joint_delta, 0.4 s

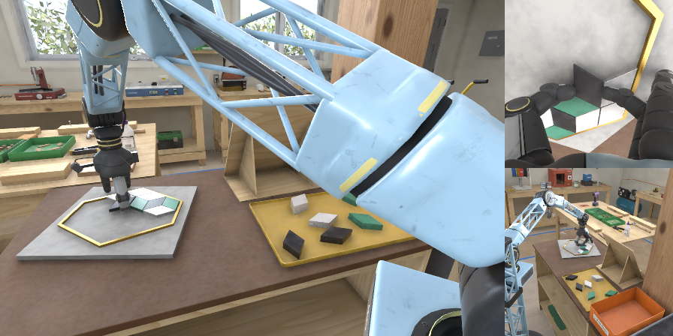R joints 6 59 -21 68 21 56 2, 868 -250 909, 1 -1 -100, 85 -52 1, 38, tips 0 -33 158, 30 111 168, 0 29 160, -30 111 167. Torso joints 544. Base. Camera 197 210 1329, 41 -82 -39, -89 -45 1

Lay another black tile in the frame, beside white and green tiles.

R500497500500499503501505t500497500i500502498m500504500r500503498
